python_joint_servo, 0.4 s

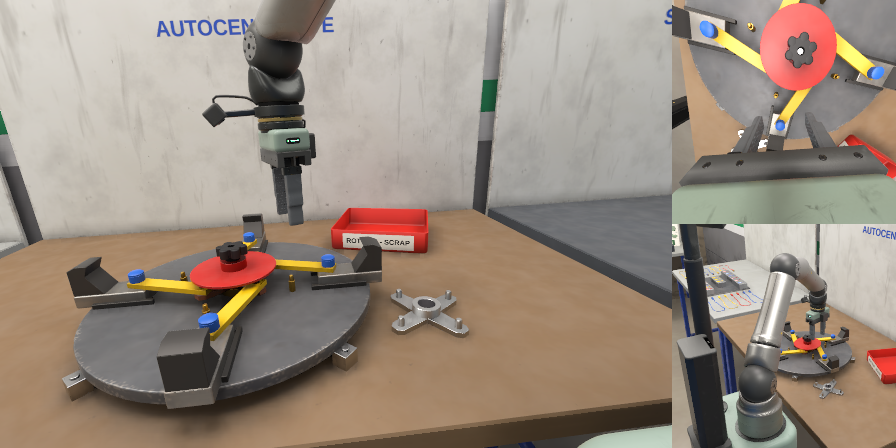R joints -42 36 -4 87 2 57 110, 486 364 160, 0 -1 -100, 95 31 0, 60. Torso joints 552. Camera -4 332 287, 95 -8 -30, -9 -99 -5
arm.servo_j([-0.732, 0.629, -0.067, 1.520, 0.042, 0.998, 1.913])
arm.gripper.move(0.060)
torso.move(0.552)

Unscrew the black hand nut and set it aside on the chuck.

arm.servo_j([-0.854, 0.799, -0.123, 1.262, 0.099, 1.087, 2.260])
